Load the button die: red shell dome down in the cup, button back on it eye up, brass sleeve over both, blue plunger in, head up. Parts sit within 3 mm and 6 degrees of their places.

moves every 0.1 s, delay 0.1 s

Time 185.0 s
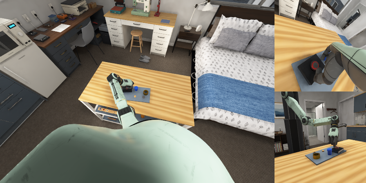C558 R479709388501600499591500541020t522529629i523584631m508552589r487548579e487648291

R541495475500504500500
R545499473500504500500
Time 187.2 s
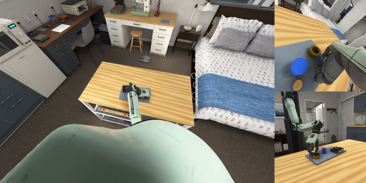C558 R519719366501600498596500529019t522530629i523583631m508552590r487548580e506663266

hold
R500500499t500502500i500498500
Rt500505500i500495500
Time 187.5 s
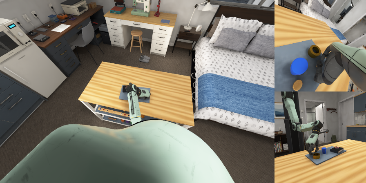C558 R519719366501600499596500529019t522530629i523583631m508552590r487548580e506663265

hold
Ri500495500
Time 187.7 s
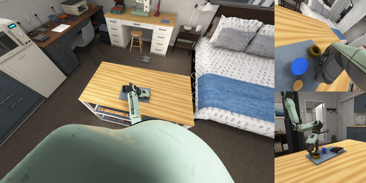C558 R519719366501600499596500529015t522532629i523580631m508552590r487548580e506663266

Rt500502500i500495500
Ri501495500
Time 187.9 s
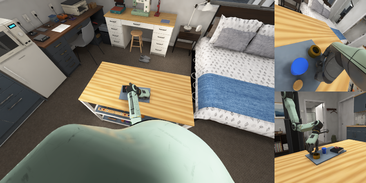C558 R519719366501600499596500529011t522534629i523577631m508552590r487548580e506663266

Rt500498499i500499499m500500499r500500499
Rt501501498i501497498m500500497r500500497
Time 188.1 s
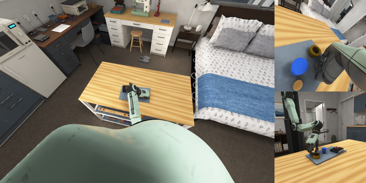C558 R519719366501600499596500529011t522534629i523576631m508552590r487548580e506663266

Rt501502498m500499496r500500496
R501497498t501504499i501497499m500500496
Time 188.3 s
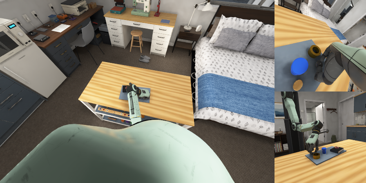C558 R519719366501600499596500529012t522533628i524576630m508552588r487548578e506663266

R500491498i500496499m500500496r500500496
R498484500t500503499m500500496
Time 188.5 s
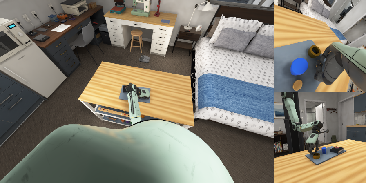C558 R519718366501600499596500529011t523534629i524576631m508552586r487548576e506663265

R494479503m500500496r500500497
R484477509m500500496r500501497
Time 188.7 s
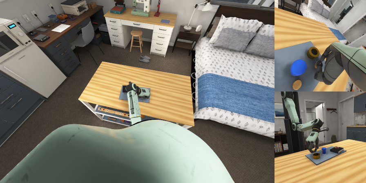C558 R518714366501600499596500529011t523534629i523576631m508552583r487549574e506663266

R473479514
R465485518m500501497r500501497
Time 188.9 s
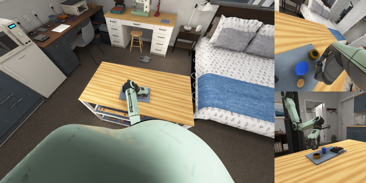C558 R514709369501600499596500529011t523534629i523576631m508552581r487549572e505662268

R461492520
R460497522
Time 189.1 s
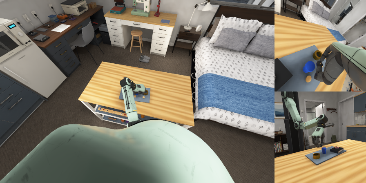C558 R505706373501600499596499529011t523534629i523576631m508553579r487550571e502660274

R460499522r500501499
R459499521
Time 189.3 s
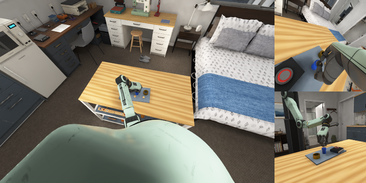C558 R497706378501600499596499529012t523534629i523576631m508553578r487550570e497656280

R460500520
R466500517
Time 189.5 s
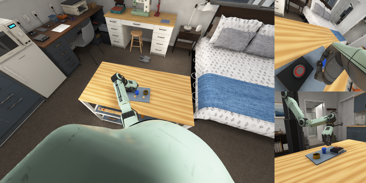C558 R487706383501600498596499529012t523534629i523576631m508553578r487551569e492652286

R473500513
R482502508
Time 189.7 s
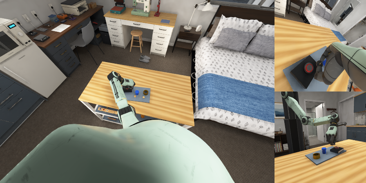C558 R480706387501600498596499529012t523534629i523576631m508553578r487551569e488647292

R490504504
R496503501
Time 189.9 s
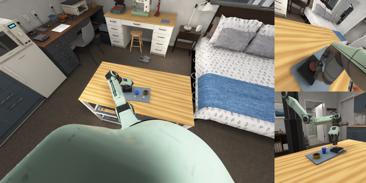C558 R477707389501600498596499529012t523534629i523576631m508553578r487551569e485644295

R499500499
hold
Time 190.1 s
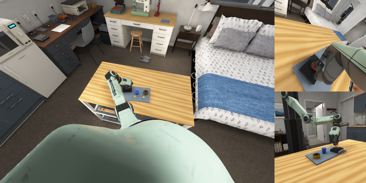C558 R476708390501600498596500529012t523534629i523576631m508553578r487551569e484643296

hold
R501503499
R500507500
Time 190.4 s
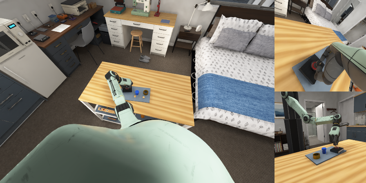C558 R475708390501600499596500529012t523534629i523576631m508553578r487551569e484643296

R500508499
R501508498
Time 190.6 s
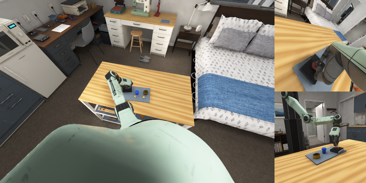C558 R475709390501600498596500529012t523534629i523576631m508553578r487551569e484642297

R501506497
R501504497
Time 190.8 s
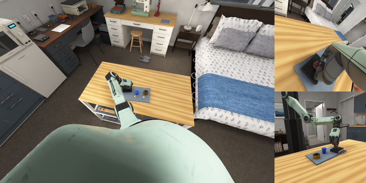C558 R475711390501600498596500529012t523534629i523576631m508553578r487551569e484642297

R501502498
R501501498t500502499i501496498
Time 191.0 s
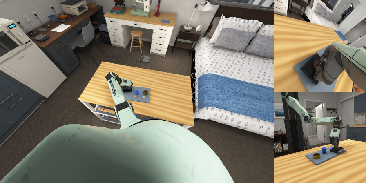C558 R475712390501600498596500529012t523534629i523576631m508553578r487551569e483642297

Rt500501500i500499500
R501500497t500499500i500501500
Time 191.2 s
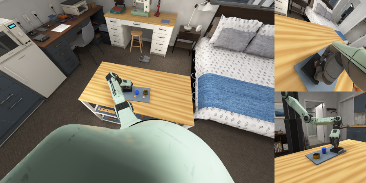C558 R475713390501600499596500529012t523534629i523576631m508553578r487551569e483642297

hold
Rt500498500i500502500
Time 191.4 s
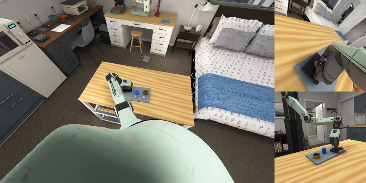C558 R475713390501600499596500529012t523534629i523577631m508553578r487551569e483642297

Rt500497500i500504500m500499504r500499503
Ri500504500m500500507r500499506
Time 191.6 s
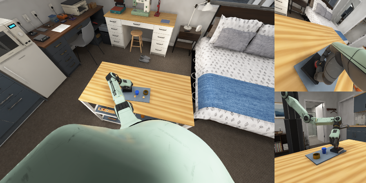C558 R475713390501600499596500529014t523533629i523578631m508553578r487551569e483642297

Rm500499508r500499507
Rm500500507r500499506
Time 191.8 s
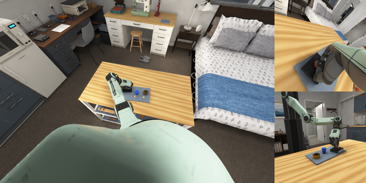C558 R475713390501600499596500529017t523531629i523581631m508552583r487550573e483642297

R501494498t500497500i499504499r500499504
R502488498t500493500i499507499r500499503
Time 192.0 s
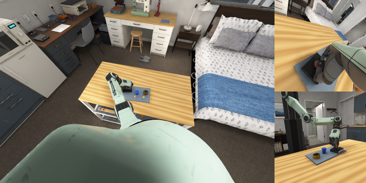C558 R475713390501600499596500529017t523531629i523581631m508552588r487549577e483642297

R505482497t499490503i498510502m500500501
R511480495t495489509i498508507m500500501
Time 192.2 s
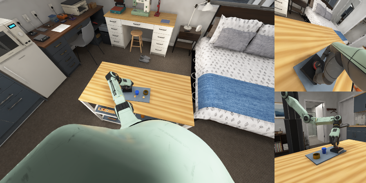C558 R476710390501600499596500529024t523526629i522586630m508552589r487548579e484642297

R525484492t496492512i498507511
R538491490
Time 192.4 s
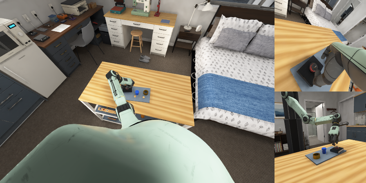C558 R479705390501600499596500530034t520519635i521592635m508552589r487548579e485644295

R545497488t500497505i499504506
R546500487
